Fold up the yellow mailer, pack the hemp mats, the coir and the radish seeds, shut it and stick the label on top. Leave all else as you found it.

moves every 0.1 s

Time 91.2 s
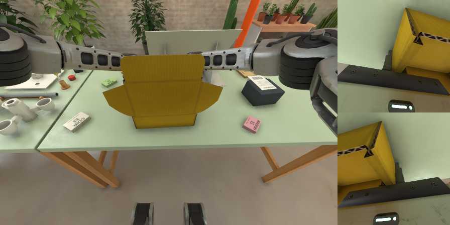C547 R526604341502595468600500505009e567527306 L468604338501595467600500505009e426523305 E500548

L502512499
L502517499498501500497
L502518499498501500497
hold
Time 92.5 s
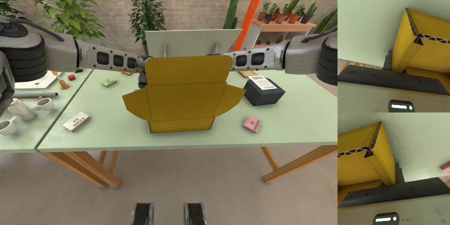C547 R543604335502594467600500507009e582522301 L485604331502594466600500507009e435522307 E500548

R533502488 L533501487500500500500
R533502488 L533500487499500500500
R533502488498500500500 L533500487
R531502489498500500521 L531501488500500499521
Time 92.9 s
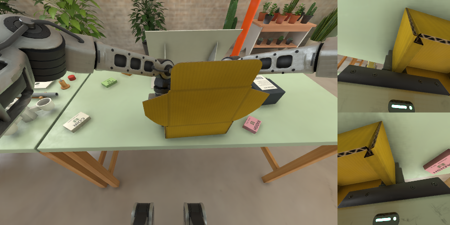C547 R557604330502594467600500508009e594521296 L500604325502594466600501508009e443523307 E500548

R519502492 L519501492
L506501497
R501503499
R501499500499500500503 L499497501499500500503
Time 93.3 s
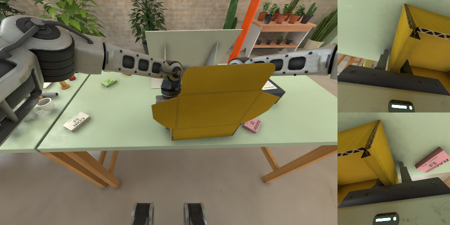C547 R562604328503594466600500509030e597520294 L505604323503594466600500508030e447523308 E500548

R501481502 L499478504
R499460506499500500504 L499456507500500500504
R498449510 L498446510
R498450512500500500500 L497447513500501500500
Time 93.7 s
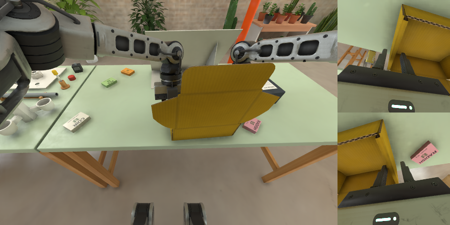C547 R562589331503594466600500509037e597514292 L504588326503594466600500508037e445515306 E500548

R499451513500499500500 L492451513501504499500
R499451511501497501492 L484455510503509498488
R499451505503492503500 L472460504506516497500e475474490
R499451498505486504491 L462465498508523495479e462473486
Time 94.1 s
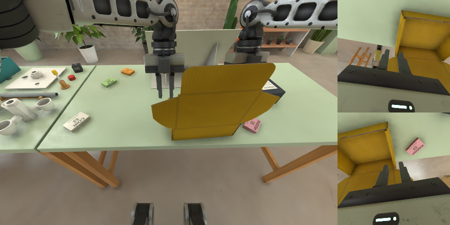C547 R561568335503595469599502515029e596506290 L497567330502596471600497494025e439504303 E500548

R499450494507483505500 L457467496509526494500
R499450494507483505491 L456467496510527494493
R500451494506483505500 L457467496510527494500
R499450494506483505489 L457467496509526494500
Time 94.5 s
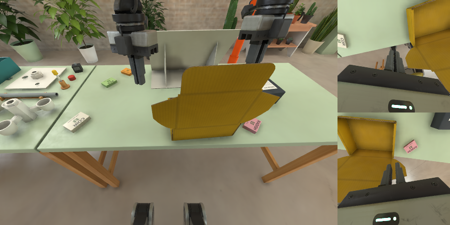C547 R561546333502598479591506540011e599498284 L478553328502599485589491454003e418496295 E500548

R499450494507483505500e502482486 L457467496509526494500
R499453494507482506500e502483486 L458467496509526494500
R498470491509475508500 L458466496509526495500
R497488489512468510500 L458466496509526495500
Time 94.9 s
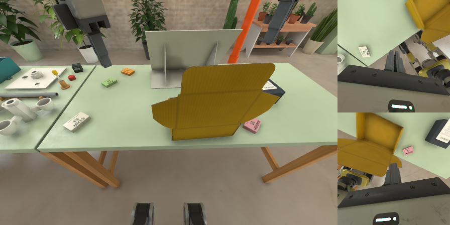C547 R560527329497600492574508567000e602492277 L459538327508600498563493423003e400496283 E500548

R497498487514464511500 L459467496509527494500
R496499487514466510500 L462469496509525495500
R498500492509479506500 L476481497506515497500e487502484
hold
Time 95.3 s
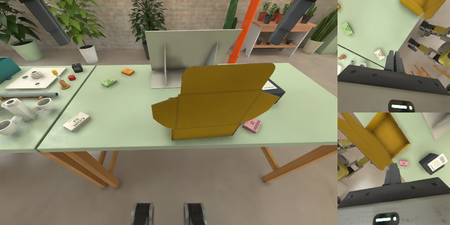C547 R559525325484599507536499593000e612498270 L444525325516598506534500406003e390499273 E500548

R500501501499499501500
hold
hold
L500500500
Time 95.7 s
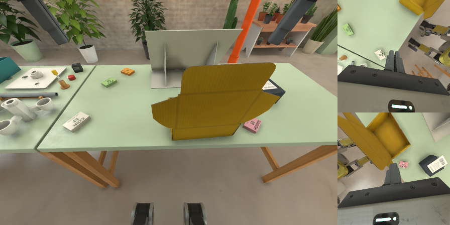C547 R559526325483598506535500594000e612498270 L444525325516598506533500406003e390498273 E500548

B497500494
B492500483
B486500470
R501500498 B481501458
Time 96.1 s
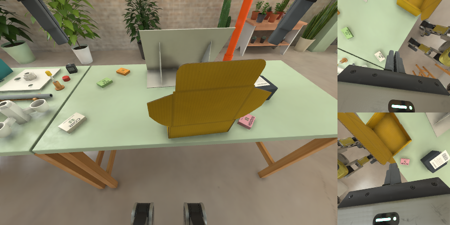C547 R559526325484598506535500594000e612498270 L444525325516598506534500406003e390498273 E500548

L501500500500501500500 B477501448
R501500499 L501500500 B473501440
B470502433
B468503428
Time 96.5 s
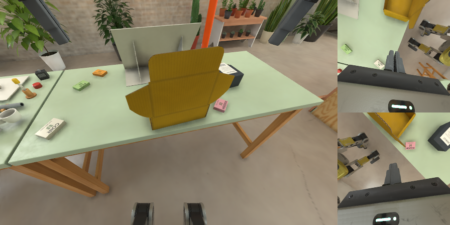C547 R559526324483598506535500594000e612498270 L444525325516598506533500405003e390498273 E500548

L500500500 B466503425
B466502424
B467502426
R500500500 B469502429
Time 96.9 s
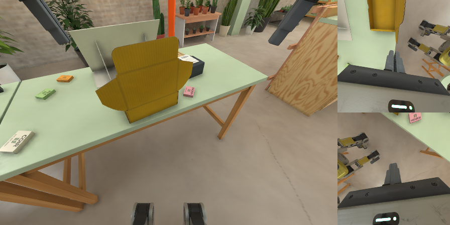C547 R559526324483598506535500594000e612498270 L444525325516599506533500406003e390498273 E500548

B471502434
B474501442
B478501451
L499500500 B483501461
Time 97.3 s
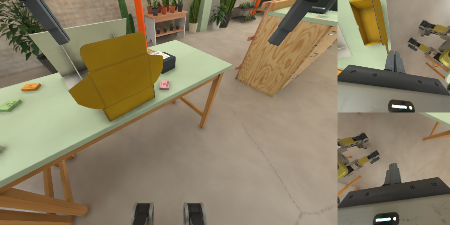C547 R559526324483598506535500594000e612498270 L444525325516599506533500406003e390498273 E500548

R499500501 B488501473
B493500485
R498500501 L499501500 B500500495
B510500500
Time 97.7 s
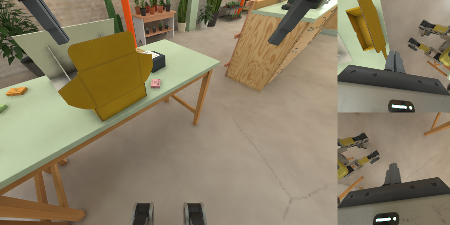C547 R559526324483598506535500594000e612498271 L444525325516598506533500406003e390499273 E500548

L499501501 B522500501
B534500500
B544500500
B552500500
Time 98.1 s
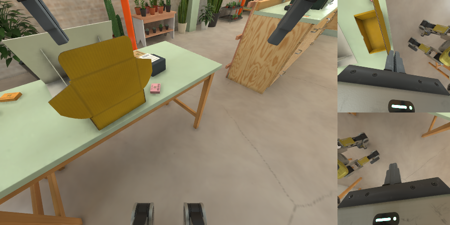C547 R559526324484598506535500594000e612498271 L444525325516598506533500406003e390499273 E500548

B558500500
B562500500
B564500500
B563500500
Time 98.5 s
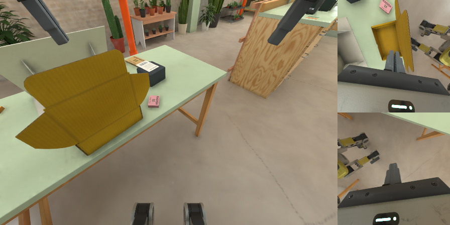C547 R559526324484598506535500594000e612498270 L444525325516598506533500406003e390499273 E500548

B560500500
B556500500
B549500500
B540500500
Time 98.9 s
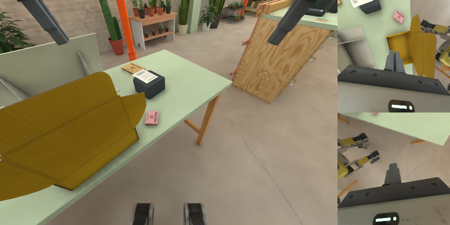C548 R559526324484598506535500594000e612498270 L444525325516598506533500406003e390499272 E500548

B529500500
B517500500
B506500501
B501500505
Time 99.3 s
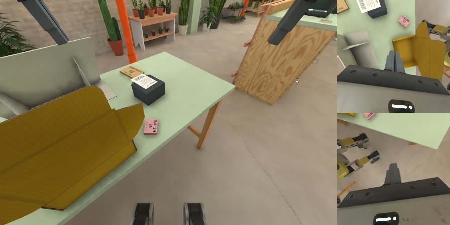C548 R559526324484598506535501594000e612498270 L444525325516598506533500406003e390499273 E500548

B501500513
B502500522
L499500500500499500500 B503500532
B505500540
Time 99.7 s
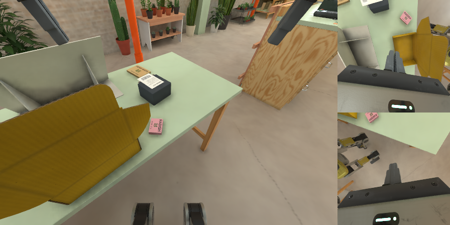C547 R559526324483598506535500594000e612498270 L444525325516598506533500406003e390499273 E500548

R499500501 B506500548
B506500554
L499500500 B506500561
B507500567
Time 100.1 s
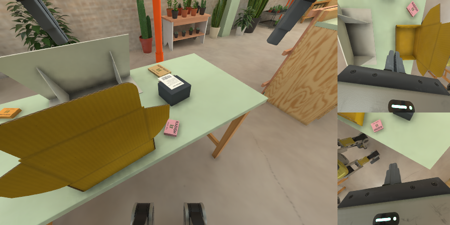C547 R559526325484598506535500594000e611498271 L444525325516598506534500406003e389499273 E500548

B508500571
B508501575
B508501578
B508501580
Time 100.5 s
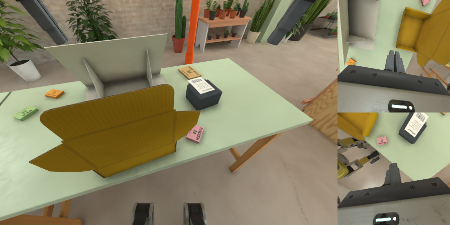C547 R559526325484598506535500594000e611498271 L443525325516598506534500406003e389499272 E500548

B508500581
R500500500 L500500500 B508500580
B508501579
B508501577
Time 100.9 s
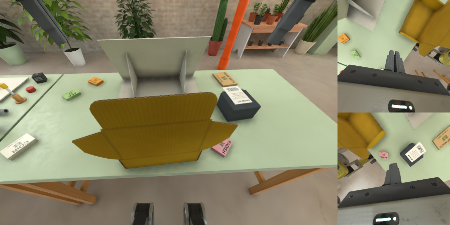C547 R559526325484598506535500594000e611498271 L443525325516598506534500406003e389499272 E500548

B508501574
B507500569
B507500564
B506500558
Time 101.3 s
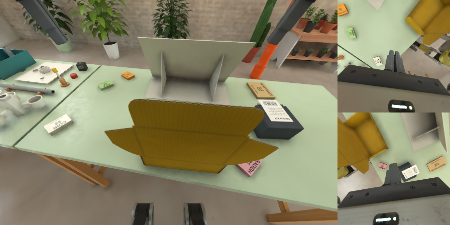C547 R559526325484598506535500594000e611498271 L443525325516598506534500406003e389499273 E500548

B505500552
B504500544
R501500499 L501500500 B504501536
B503501528
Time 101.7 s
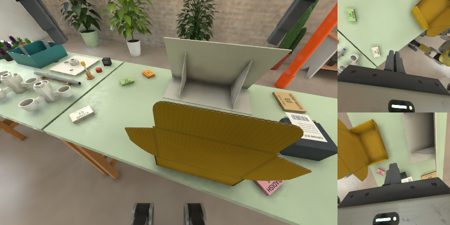C547 R559526325484598506535500594000e611498271 L444525325516598506534500406003e389499273 E500548

B502500519
B501499510
R501500499 L502500500
R501500500
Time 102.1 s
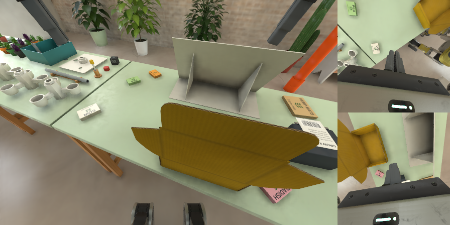C547 R559526324484598506535500594000e612498270 L444525325516598506534500406003e390499273 E500548

L500500500
hold
hold
hold
R523500506502510501528
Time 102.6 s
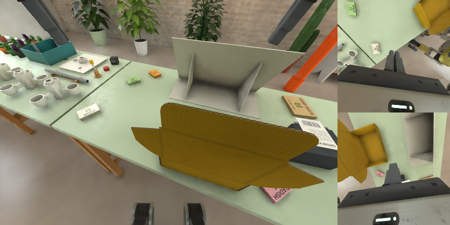C547 R559526325484598506535500594000e612498270 L444525325516598506534500406003e390499273 E500548

R545500512503520502540
R555500514504523502537
R554500514504523502540
R553499514504523502527
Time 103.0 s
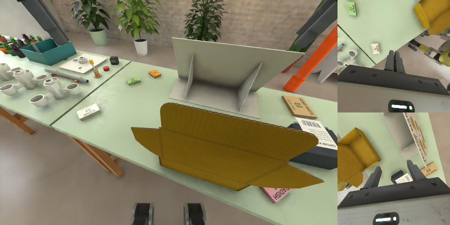C547 R581526330484597516563497578080e619504263 L444525325516598506534500406003e390499273 E500548

R553500514504523502530e509506486
R553500514504523501500
R552503513504523501500
R546518511503520501500
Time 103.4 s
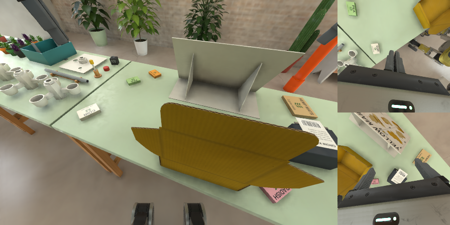C547 R604526336489596527586496551110e622507258 L444525325516598506534500406003e390499273 E500548

R539533510503517501500
R536540509503515501500
R535541509503515501500
R535541509503515501500
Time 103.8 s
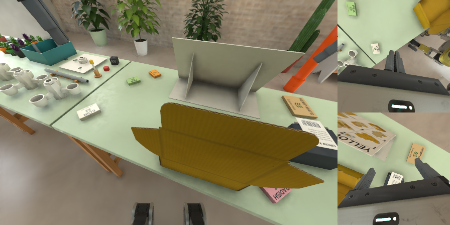C547 R621542340494594533596496528110e626515254 L444525325516598506534500406003e390499273 E500548

R535540509503515501500
R536540508502515501500
R536540508502515501500
R536540509503515501500e500505500
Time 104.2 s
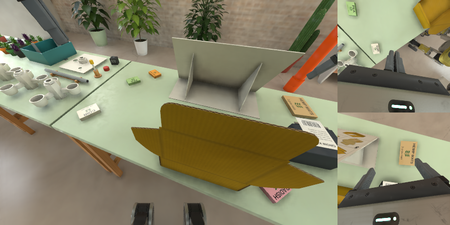C547 R637560343501593536600497505110e627520253 L444525325516598506534500406003e390499273 E500548

R536540508503515501500
R535539509503516501500
R533538508503515501500
R521523505502509501500
